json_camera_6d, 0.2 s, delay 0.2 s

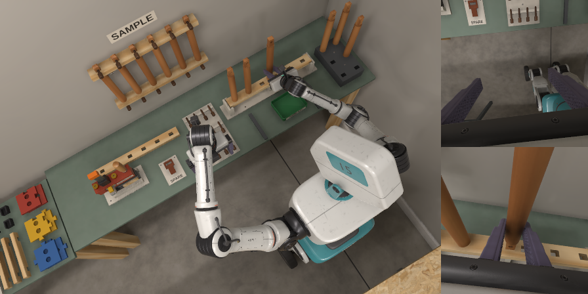R 233 -368 1617, -33 -48 81, 86 -50 5, 31. L -23 50 1204, 12 32 94, 84 -54 8, 128. Base. Camera 1631, -12 -32 -94
{"right": {"position": [0.233, -0.368, 1.617], "rotation": [-0.380, -0.720, -0.580, 0.865, -0.499, 0.053], "gripper": 0.031}, "left": {"position": [-0.023, 0.050, 1.204], "rotation": [-0.530, -0.782, 0.329, 0.840, -0.537, 0.077], "gripper": 0.128}, "base": [0.000, 0.000, 0.000]}

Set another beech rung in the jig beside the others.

{"right": {"position": [0.196, -0.355, 1.617], "rotation": [-0.379, -0.719, -0.582, 0.864, -0.501, 0.056], "gripper": 0.021}, "left": {"position": [-0.023, 0.050, 1.203], "rotation": [-0.530, -0.782, 0.329, 0.840, -0.537, 0.076], "gripper": 0.128}, "base": [0.000, 0.000, 0.000]}
